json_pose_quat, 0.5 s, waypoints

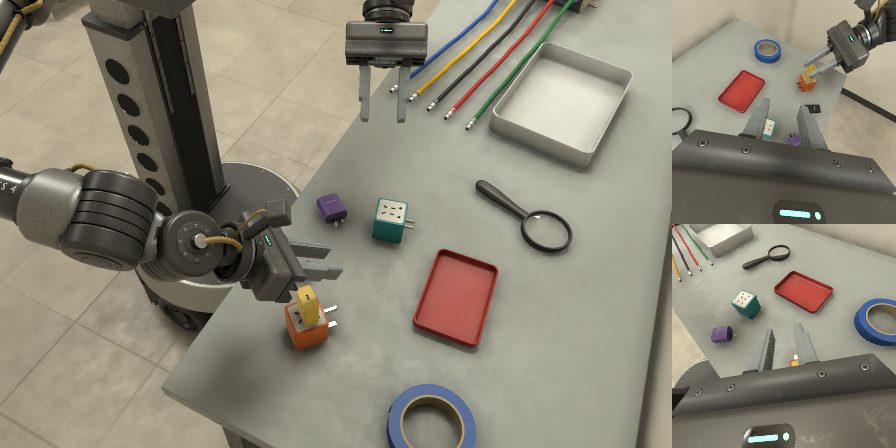R 535 -416 129, 54 62 -56, 78 -62 7, 28. L 521 -219 230, 34 -73 -59, -92 -38 -6, 39. Camera 716 -795 740, -25 57 -78, 89 45 3
{"right": {"position": [0.535, -0.416, 0.129], "rotation": [0.176, -0.789, -0.398, -0.434], "gripper": 0.028}, "left": {"position": [0.521, -0.219, 0.230], "rotation": [0.231, 0.733, -0.507, 0.389], "gripper": 0.039}}

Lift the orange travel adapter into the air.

{"right": {"position": [0.488, -0.503, 0.119], "rotation": [0.198, -0.794, -0.371, -0.439], "gripper": 0.076}, "left": {"position": [0.520, -0.219, 0.230]}}
